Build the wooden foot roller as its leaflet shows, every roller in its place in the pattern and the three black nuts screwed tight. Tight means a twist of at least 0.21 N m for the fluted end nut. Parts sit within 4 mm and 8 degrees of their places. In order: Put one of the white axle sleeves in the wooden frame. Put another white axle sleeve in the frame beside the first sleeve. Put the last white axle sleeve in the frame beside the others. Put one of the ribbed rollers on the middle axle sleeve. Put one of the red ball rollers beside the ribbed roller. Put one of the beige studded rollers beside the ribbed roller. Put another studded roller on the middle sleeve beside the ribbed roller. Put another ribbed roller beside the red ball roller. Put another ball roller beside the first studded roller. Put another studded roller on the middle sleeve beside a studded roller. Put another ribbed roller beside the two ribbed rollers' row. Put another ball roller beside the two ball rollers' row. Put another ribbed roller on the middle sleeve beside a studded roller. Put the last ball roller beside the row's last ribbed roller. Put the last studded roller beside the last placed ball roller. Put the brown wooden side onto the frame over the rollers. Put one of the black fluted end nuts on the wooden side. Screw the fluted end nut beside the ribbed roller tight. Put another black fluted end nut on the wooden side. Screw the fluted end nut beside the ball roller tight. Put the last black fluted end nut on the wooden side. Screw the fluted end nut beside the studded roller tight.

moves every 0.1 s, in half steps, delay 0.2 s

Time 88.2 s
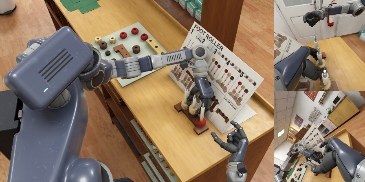C551 R556738388451500587587500549050t515503624i515591625m506544575r490540566l479539560e488745296 L535764432459587472443500582043t515481624i524424625m506424625r490458558l478459553e468730465

L496478498r500500504l500501502
L498454499r500500504l500500502
L498422499r500500502l501500502
L497396501r500500502
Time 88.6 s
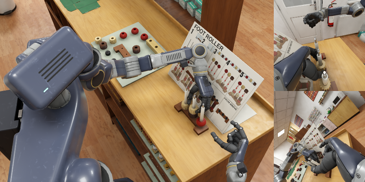C551 R556738388451500587587500549050t515503624i515591625m506544575r490540566l479539560e488745296 L535757432459587472442500582043t515482624i524424625m506424625r490459563l478460556e468729466

L494380506500498500500l500500502e520454527
L487382516499494502500t500505500i500496500m500496500r500500501l500500502e507444538
L464428553499478502500t500506500i500495500m500495500r500501501e455462553
L442482594500462500500i500495500e408498548
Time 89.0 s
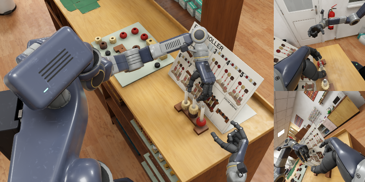C551 R556738388451500587587500549050t515503624i515591625m506544575r490540566l479539560e488745296 L534733435460587470439499579047t515484624i524422625m506422625r490459565l478460558e471720472

L431514615500454500500r500501501l501501500e392526528
L430524617499454502500l501501500e398532508
L432528613499454502500e405528498
L433526611500454500500l500500501e413522493
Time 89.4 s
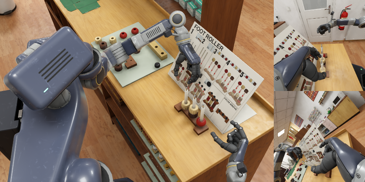C551 R555738388451501587587500549050t515503624i515591625m506544575r490540566l479539560e488745296 L521735456471587460419500558054t515488624i524419625m506419625r490460566l479461559e449723479

L433526611500456500500e422518489
L431524610502456501500e432512488
L430524612502454501500e440508488
L430526612502454501500e448504487
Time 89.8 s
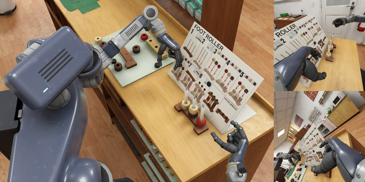C551 R556738388451500587587500549050t515503624i515591625m506544575r490540566l479539560e488745296 L507741481486586451404500527054t515488624i524419625m506419625r490460566l478461560e431727476

L431526610500456500500e463506489
L432524609501456498500e471502491
L432524609502454501500e472496496
L431524610502454501500e474488502
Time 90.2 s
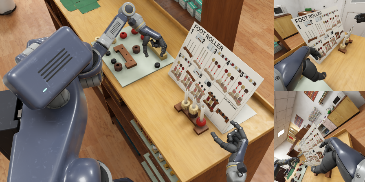C551 R556738388451501587587500549050t515503624i515591625m506544575r490540566l479539560e488745296 L493747505504586449400500492054t515488624i524419625m506419625r490460566l478461560e421729474

L432526609502454501500e478484506
L433524607502454501500e484480509
L439526599502458501500e492480511
L450530584503464499500e498482512
